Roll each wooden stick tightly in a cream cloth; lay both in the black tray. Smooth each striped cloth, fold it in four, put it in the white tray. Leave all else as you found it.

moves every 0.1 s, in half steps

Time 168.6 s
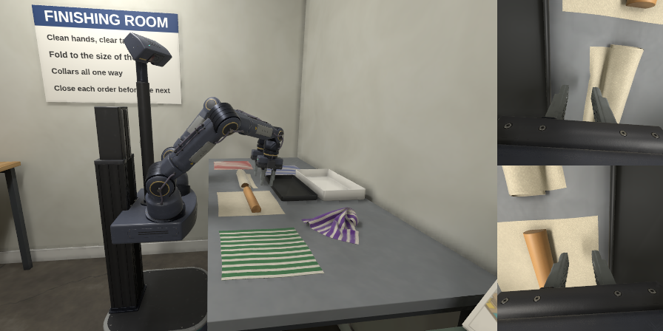C513 R523588537490599499598510514034e478511481 L517588577489599499402489486034e456503608

R518504399501500489500 L520504398501500489500
R520508396501500489500 L520508396501500489500
R518512399501500491500 L518512399501500489500
R515514408500500494500 L515514408499500492500
R512514424500500494500e483502463 L513516426500500494500
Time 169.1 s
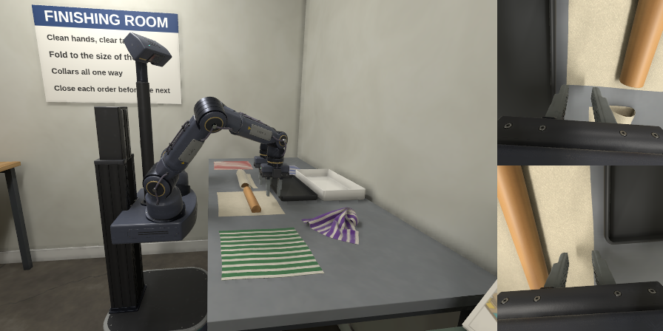C513 R528591510498600500599502514034e469507466 L522591549498600500401498486034e462507592

R509514446 L510516448
R504518467 L504518467499500498500
R502522480 L502522480
R501522489 L501522489
R501518491 L499516492
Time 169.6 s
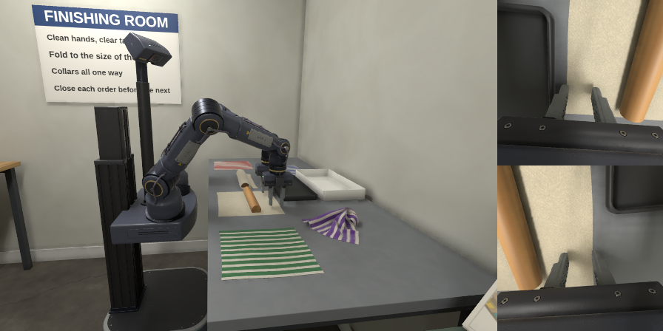C513 R530597501500600500599500514034e468509462 L524597540499600500401500486034e466511585

R499508496 L499508496
hold
hold
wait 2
R499498503 L497498503
R498498505 L498500505
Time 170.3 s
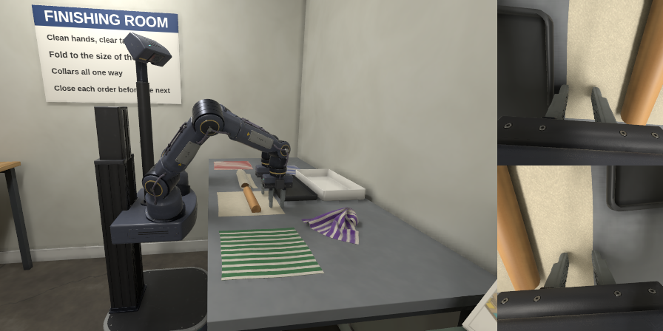C513 R530598500500600500599500514034e468509462 L524598539500600500401500486034e466512585

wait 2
L498498501
hold
R496500501 L496500501
R494504500 L492502501
R494508500 L492506501
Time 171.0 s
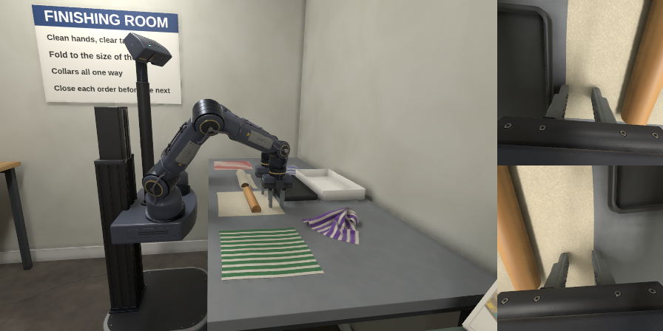C513 R529598500500600500599500514034e468509462 L523598540500600500401500486034e466512585

R496510499 L496510499
R496510501500500500497 L498512501
R496508501500500500496 L498512501500500500497
R496506501500500500504 L498508501500500500504
R494506500 L496506501
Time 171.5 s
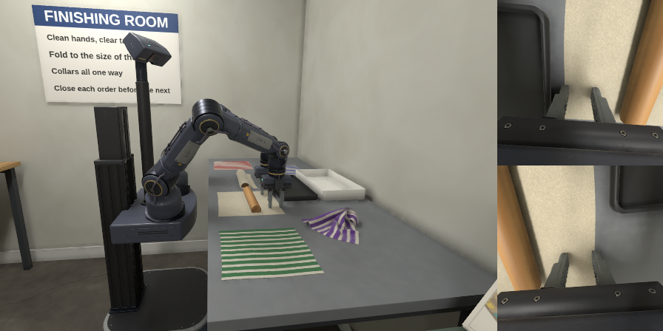C513 R529599500500600500599500514031e468509462 L523599540500600500401500486028e466512585

R492504501500500500490 L494506502500500500496
R492504501500500500496 L492504501
R494502500500500500497 L492504501500500500496
R491502499 L492504501
R491502499500500500490 L492504501500500500496
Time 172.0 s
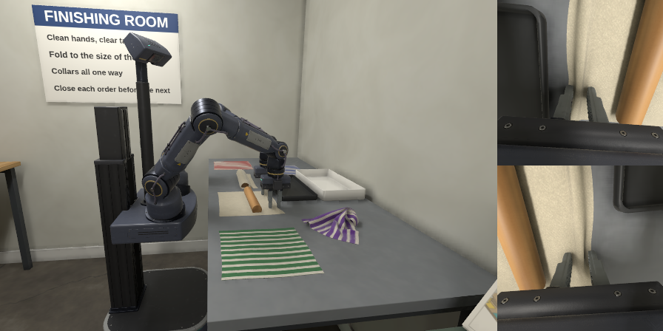C513 R528599500500600500599500514023e467508461 L522599540500600500401500486020e465511586

R492502501500500500490 L492504501
R494504502500500500497 L492504501500500500496
R492504501 L492504501
R492504501500500500497 L492504501500500500496
R492502501 L490504501
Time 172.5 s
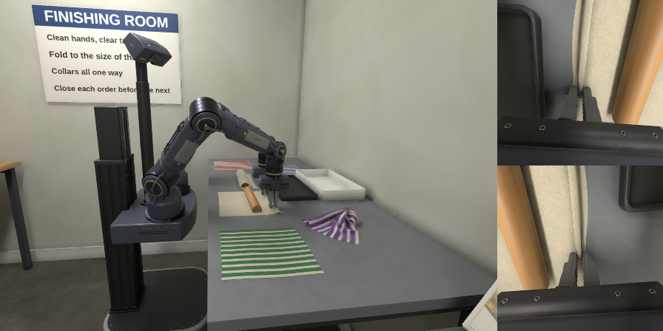C513 R526599500500600500599500514007e466508461 L521599539500600500401500486007e464510586

R492504501 L492504501
hold
hold
R496502499
hold
R496504501
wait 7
R498502501
hold
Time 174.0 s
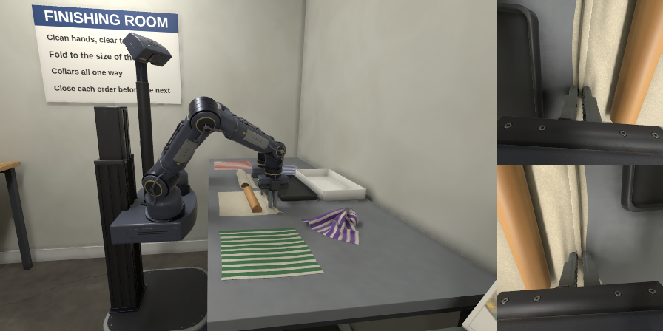C513 R525599500500600500599500514007e466507461 L520599539500600500401500486007e464510586

R496504501
hold
hold
hold
hold
hold
hold
R498502501
hold
R498504501
hold
hold
L496506501
hold
hold
L498504501
hold
hold
R498502501
hold
R498504501
hold
hold
hold
hold
hold
hold
R498502501
hold
R498504501
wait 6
R498502501
hold
hold
R496494499 L496498501
R494486500 L494490502
R492478501 L492478501
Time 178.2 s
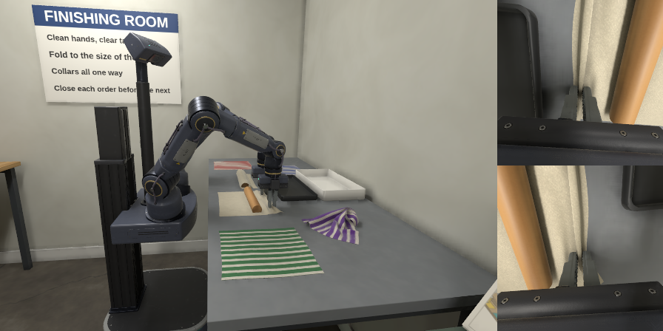C513 R525598500500600500599500514007e465507461 L519598539500600500401500486007e464509586

R489474499 L489472499
R485472499499500496500 L485472499501500497500
R480472498500500494500 L480472498502500493500
R476474498501500491500 L476474498501500491500
R474478498501500489500 L474478498502500489500
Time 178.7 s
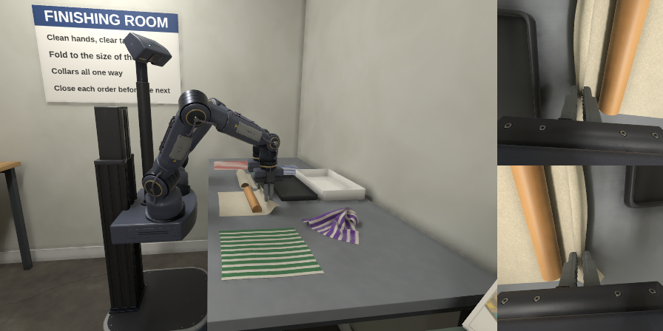C513 R521591499505600501599495514007e457502460 L515591539504600501401504486007e458504587

R474482498502500487500 L472482499502500487500
R472484497502500487500 L470484498502500487500
R472488497501500485500 L472488497501500485500
R473492496503500484500 L473494496503500484500
R474496498502498482500 L476496498502500482500
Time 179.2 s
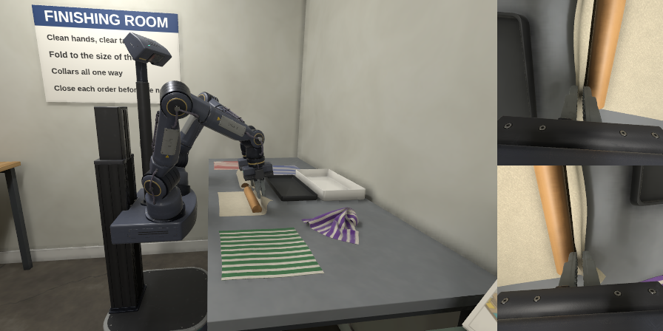C513 R515587498517599502598483514007e443495461 L509588538517599502402517486007e448497588

R476500498502500482500 L478498499502500482500
R480502498502500482500 L478502499502500482500
R480504498502500482500 L478504499504500482500
R480506496502500482500 L480506498502500482500
R480508496502500482500 L480508498502500482500
